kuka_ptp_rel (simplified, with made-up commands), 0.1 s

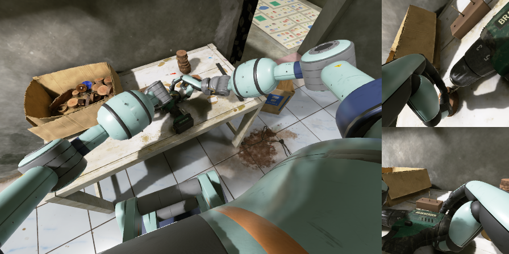R joints 69 39 -115 72 -123 -22 -121, 620 -129 37, 10 69 -72, 89 27 37, 42, tips 15 14 124, 24 72 126, 7 71 125, -10 43 55. L joints 51 3 -74 69 9 -105 78, 556 52 16, -17 35 -92, -89 -46 -1, 0, tips 18 -38 106, 19 -52 107, 7 -44 64, -10 -42 57. Torso joints 186. Camera 111 -23 596, 49 -17 -85, -33 -95 0

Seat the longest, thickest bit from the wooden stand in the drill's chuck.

R: GRIP(27.2)
L: PTP_REL {A1 -0.18, A2 0.80, A3 0.12, A4 1.22, A5 0.00, A6 -0.42, A7 -0.06}
